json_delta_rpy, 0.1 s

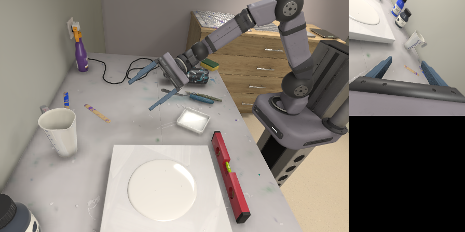R 646 -91 127, 85 31 -43, 52 -62 58, 104. Camera 766 502 557, -30 -70 -65, -95 29 12

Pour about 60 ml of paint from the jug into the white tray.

{"arm": {"position": {"x": 20.0, "y": 11.0, "z": -6.6}, "rotation": {"roll": 4.5, "pitch": 0.8, "yaw": -2.5}}}
